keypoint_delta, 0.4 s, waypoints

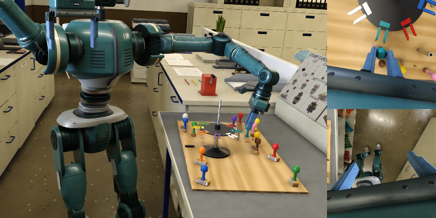R -240 141 1002, 0 100 0, -80 0 -60, 110. L 370 481 1379, -25 97 3, 9 0 100, 23. Base. Camera 621, 2 30 95, 100 -5 0

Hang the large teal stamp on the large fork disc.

R500500500 L495497490500500483501500526 B500500500
